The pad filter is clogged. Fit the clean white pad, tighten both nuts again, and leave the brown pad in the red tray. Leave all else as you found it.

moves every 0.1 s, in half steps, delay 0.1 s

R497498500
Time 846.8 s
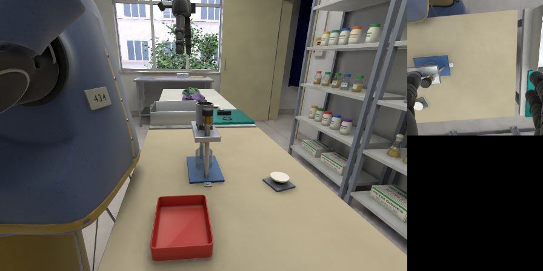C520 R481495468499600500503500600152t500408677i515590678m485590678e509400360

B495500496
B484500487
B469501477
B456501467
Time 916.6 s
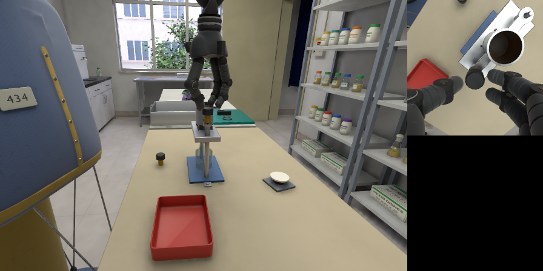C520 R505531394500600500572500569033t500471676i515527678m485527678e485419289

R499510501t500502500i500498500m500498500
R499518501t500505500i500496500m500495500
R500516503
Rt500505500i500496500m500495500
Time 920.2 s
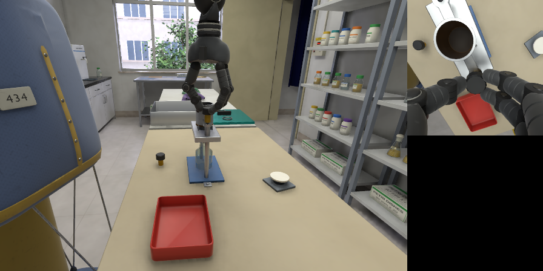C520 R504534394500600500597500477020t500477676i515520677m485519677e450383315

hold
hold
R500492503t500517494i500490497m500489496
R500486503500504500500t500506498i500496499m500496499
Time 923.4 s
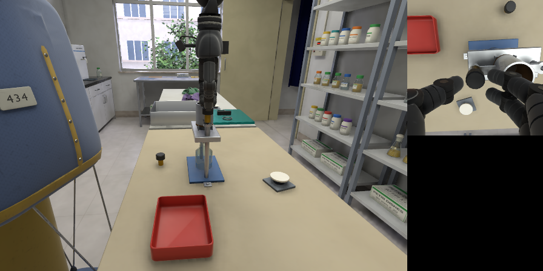C520 R505530395500600500518500598033t500471676i515527678m485527678e482415290

R499498501500594500500
R497498503500590500500
R497498503500558500500e510516496
R500498503500522500500
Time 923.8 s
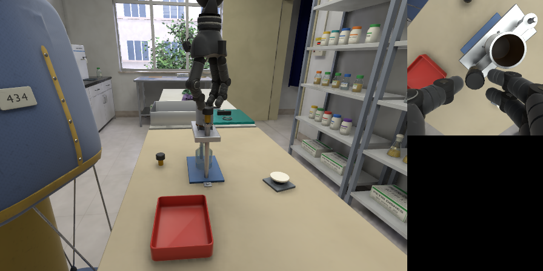C520 R505531394500600500571500570033t500471676i515527678m485527678e485419289

hold
hold
R499510501t500503500i500496500m500497500
R499520501t500505500i500495500m500495500
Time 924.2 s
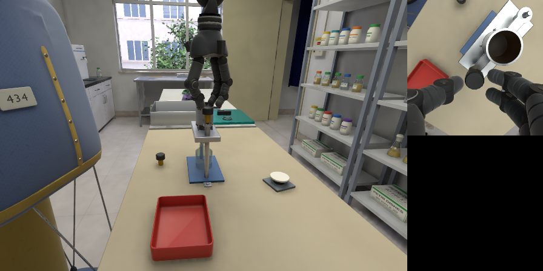C520 R505531394500600500573500569033t500472676i515527678m485527678e485419289

R499518501i500495500m500495500
Rt500499500i500495500m500495500
R498502504500496500500t500501500i500499500m500499500
R498500504500486500500t500508497i500495498m500496498
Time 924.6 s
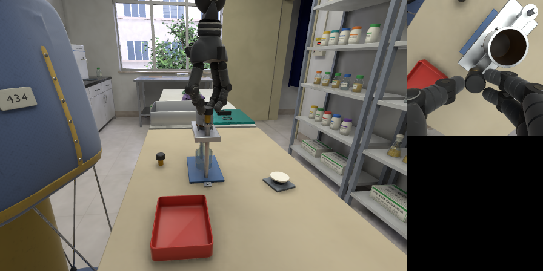C520 R505534394500600500572500570026t500473677i515521678m485522678e486421289

R497500503500454500500t500518494i500489496m500489496e493488504
R499498501499422499500t500527489i500482493m500482493
R500496503499406499500t500526489i500482493
R498496504500402500500i500481493m500483494e483478508
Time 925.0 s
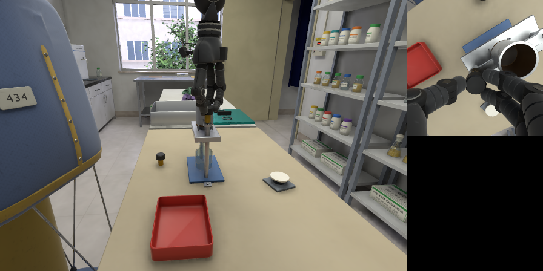C520 R504534394500600500529500596020t500477676i515520677m485519677e484417290

R500496506499402501500t500524490m500484494
R498496504500402500500t500523490i500482493e482476510
R498496504500402500500t500523491i500483494m500486495
R498498504500402500500t500522491i500484494
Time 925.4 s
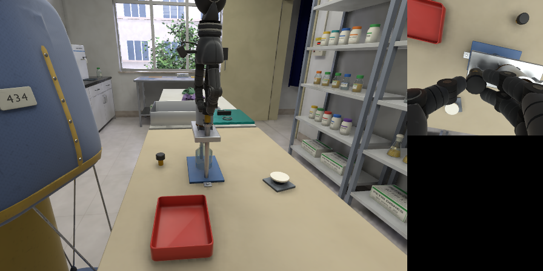C520 R505534394500600500456500590020t500476676i515519677m485519677e480412292

R498496504500402500500e480476510
R498496504499402499500t500521491m500487495
R497498503499404499500e480474513
R497498503500404500500
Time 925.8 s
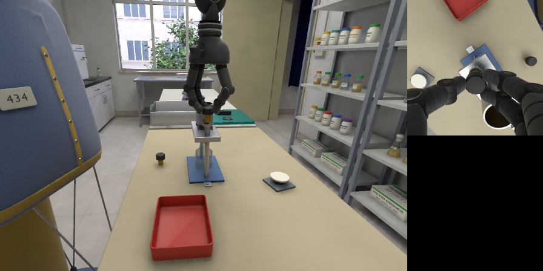C520 R505534394500600500407500536020t500476676i515519677m485519677e475406295

R497498503500404500500e478476512
R497498503500404500500
R497498503500404500500
R497498503499402499500e477476516
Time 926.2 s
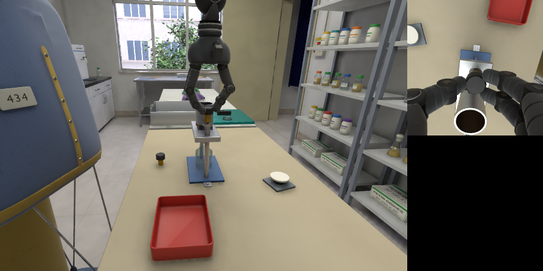C520 R505534395500600500407500464020t500476676i515519677m485519677e471401298

R497498503499402499500
R497498503500404500500e478476517
R499498501500404500500
R499498501500404500500
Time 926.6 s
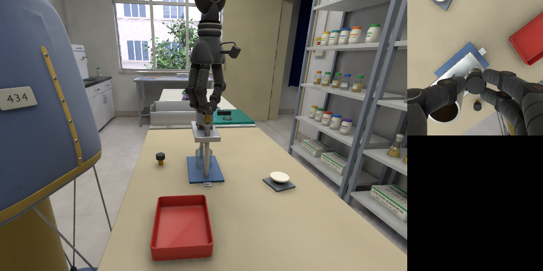C520 R505534395500600500456500410020t500476676i515520677m485519677e465395302

R499498501500404500500e475480517
R499498501500404500500
R499498501500404500500
R499498501500402500500e475478523
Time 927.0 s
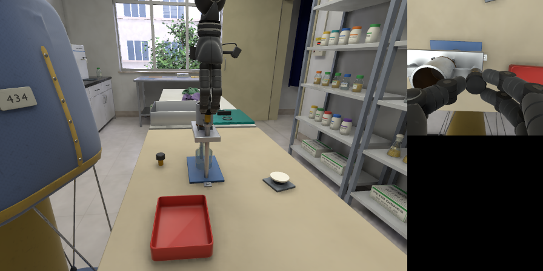C520 R504534395500600500528500404020t500476676i515520677m485519677e459390306

R499498501500402500500
R499498501500404500500
R499498501500404500500e473482527
R500498503500404500500
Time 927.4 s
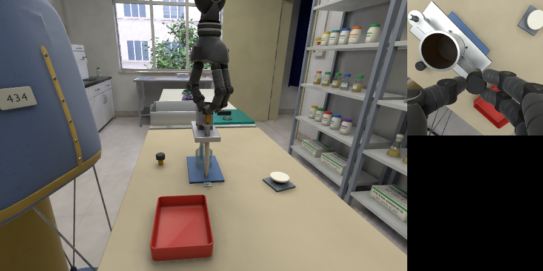C520 R505534394500600500585500448020t500477676i515520677m485519677e453385312

R500496503500422500500
R499494501500460500500
R499492501
hold
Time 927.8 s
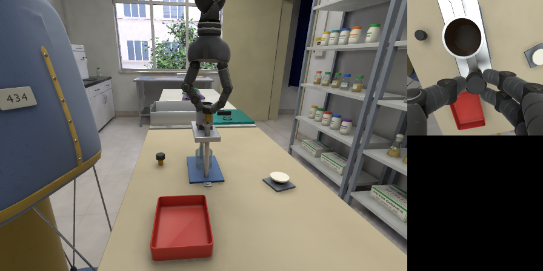C520 R505533394500600500598500482020t500477676i515520677m485519677e450383315

hold
hold
R497484503
R496472501
R489474497500506500500
